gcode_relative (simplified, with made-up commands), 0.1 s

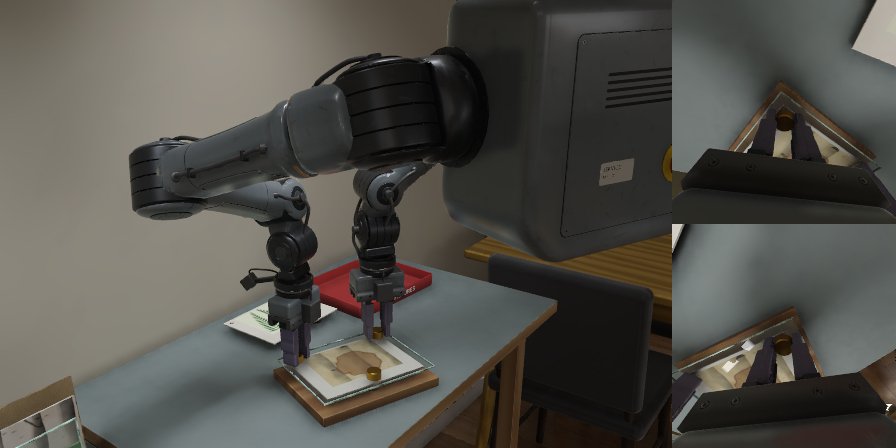R 453 2 58, 0 0 -100, -22 -98 0, 24. L 443 177 57, 0 0 -100, 50 -86 0, 25. Base. Camera -587 641 682, 84 -45 -32, -47 -88 -1

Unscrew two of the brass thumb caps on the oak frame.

T1 G91 G1 X-0.2 Y-0.3 Z0.1 A0.0 B0.0 C12.1 S0.0
T2 G91 G1 X-0.3 Y0.0 Z0.5 A0.0 B-0.1 C11.9 S0.0
